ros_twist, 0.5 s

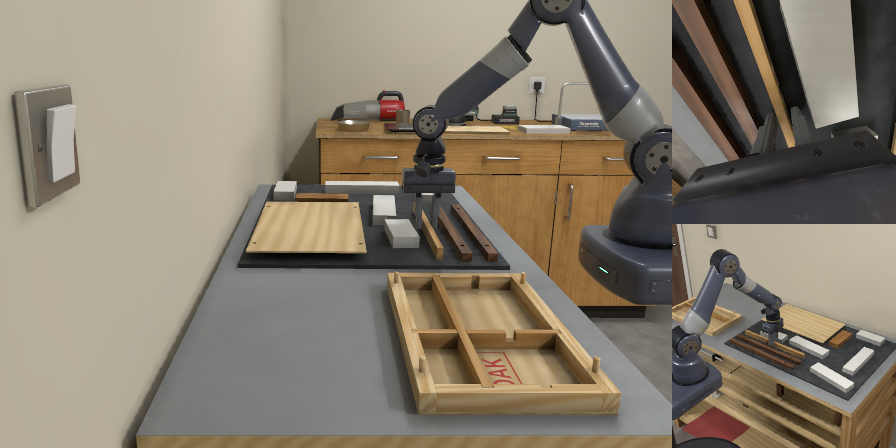R 492 -120 31, -1 0 -100, 100 1 -1, 23. Base. Camera 694 1245 409, 0 -96 -27, -100 0 1

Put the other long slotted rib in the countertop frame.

twist: {linear: {x: -0.001, y: 0.000, z: -0.001}, angular: {x: -0.02, y: 0.00, z: 0.00}}
gripper: {position: 0.000}
cmd_vel: {linear: {x: 0.000, y: 0.000}, angular: {z: 0.000}}
